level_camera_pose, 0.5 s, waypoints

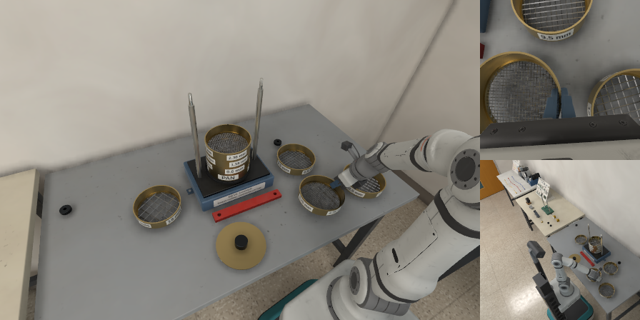R 362 682 575, -24 92 32, 80 0 60, 4. Base. Camera 1489, 2 70 71, 100 -3 0
R591671394476592532580500560004 B500500500

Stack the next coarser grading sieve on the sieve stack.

R567633392482592536591501542000
